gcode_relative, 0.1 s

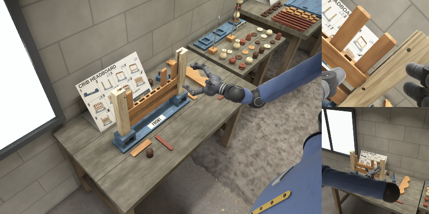R 723 -488 1000, 99 -3 -16, 8 -77 63, 85, tips 0 -55 177, 15 53 178, -15 53 178. Base. Camera 199 408 1889, 42 -53 -74, -78 -63 1

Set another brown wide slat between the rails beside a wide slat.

G91 G1 X-6.3 Y-12.5 Z-3.3 A-5.8 B1.9 C1.3 S85.6
